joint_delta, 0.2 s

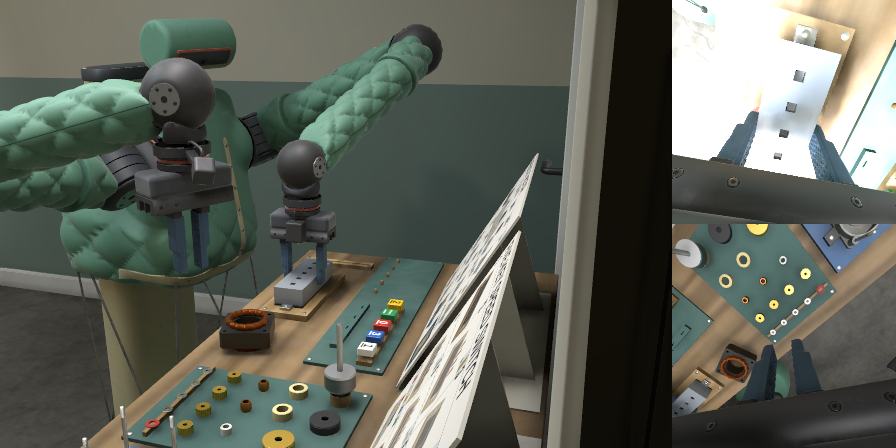R joints 134 77 -116 100 -78 105 -141, 658 -622 198, 0 0 -100, -29 -96 0, 18. L joints 118 2 -108 105 -66 68 16, 571 -248 37, 0 0 -100, 97 23 0, 54. Torso joints 485. Camera 1260 -1221 491, -51 81 -29, 85 53 -1

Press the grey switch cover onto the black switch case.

R499500500499500499499500 L493498495499495496500487
